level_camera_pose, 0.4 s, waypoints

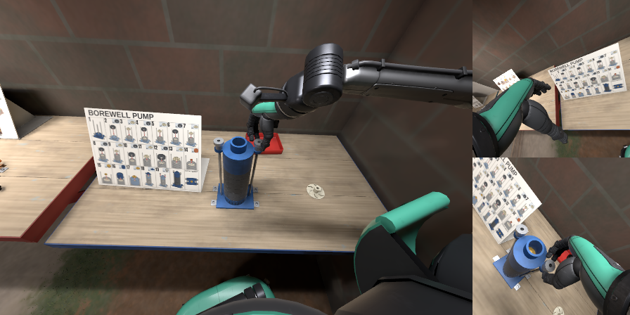R 71 274 325, -1 100 -2, -36 2 93, 30, tips 15 24 125, 24 69 125, 7 69 125, -10 40 65, -21 39 59. L -361 97 185, 0 100 0, 34 0 -94, 96, tips 15 12 123, 21 -106 124, 4 -106 125, -13 -107 122, -28 -104 102. Base. Head -20 40. Camera 1308, 3 72 69, 100 -4 0
R518568331499600498464502593030t500500500i500500500m500500500r500500500l500500500 L410524296500600500534500406096t500500500i500500500m500500500r500500500l500500500 B500500500 E500500

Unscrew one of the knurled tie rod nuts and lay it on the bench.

R518568332500600499554501584030r500500501
